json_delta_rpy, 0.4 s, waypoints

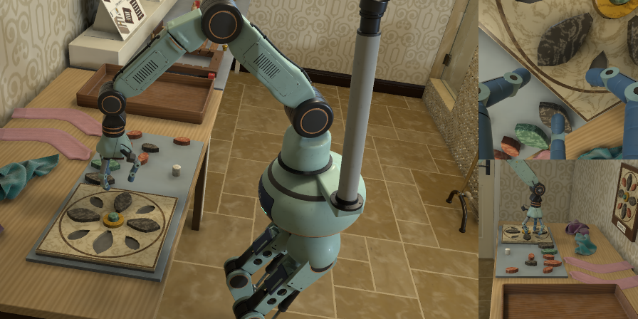R 514 -14 86, -1 1 -100, 100 0 -1, 70, tips 0 -43 147, 37 21 146, -37 21 146. Base. Camera 503 1180 921, -24 -81 -53, -97 21 12

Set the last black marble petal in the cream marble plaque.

{"arm": {"position": {"x": 21.1, "y": -36.5, "z": -0.1}, "rotation": {"roll": -0.2, "pitch": -0.4, "yaw": 28.9}, "thumb": {"thumb_x": 0.0, "thumb_y": 0.2, "thumb_z": 0.0}, "index": {"index_x": -0.2, "index_y": -0.6, "index_z": 0.1}, "middle": {"middle_x": -1.0, "middle_y": 0.6, "middle_z": 0.1}}, "base": {"forward": -0.1, "left": 0.0, "turn_left": 0.0}}
